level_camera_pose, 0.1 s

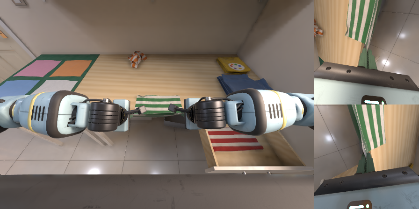R 124 406 271, -7 82 56, 0 -57 82, 2. L -123 406 263, 7 83 56, 0 56 -83, 2. Base. Head 0 52. Camera 1303, 0 78 62, 100 0 0
R531602318493582556500443582002 L469601316507583556500556417002 B500500500 E500500

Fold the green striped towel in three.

R531601317493583555499445583000 L469601315507584554500554416000
